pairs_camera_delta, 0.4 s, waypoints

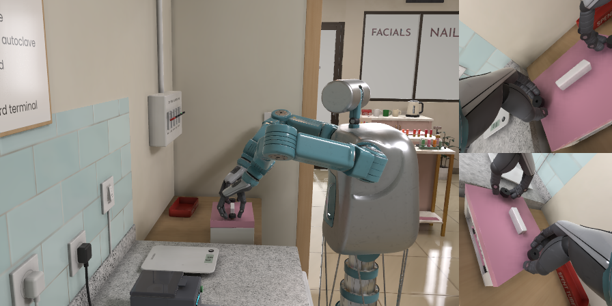R 15 189 1701, -1 98 21, -86 10 -51, 34, tips 15 22 124, 21 71 125, 4 71 126. L 11 224 1526, -1 98 19, 100 0 3, 34, tips 15 -22 124, 21 -71 125, 4 -71 125. Base. Camera 1508, 1 -98 -20

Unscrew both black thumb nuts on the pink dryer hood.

R: position x=-4 y=+0 z=-1 rotation rx=-0.4 ry=+42.6 rz=+9.1 grip=+1 thumb thumb_x=+0 thumb_y=-1 thumb_z=+0 index index_x=+0 index_y=+0 index_z=+0 middle middle_x=+0 middle_y=+0 middle_z=+0 | L: position x=+2 y=+1 z=-2 rotation rx=-0.5 ry=+42.3 rz=+8.4 grip=+1 thumb thumb_x=+0 thumb_y=+0 thumb_z=+0 index index_x=+0 index_y=+0 index_z=+0 middle middle_x=+0 middle_y=+0 middle_z=+0 | base forward=+0 left=+0 turn_left=+0.0
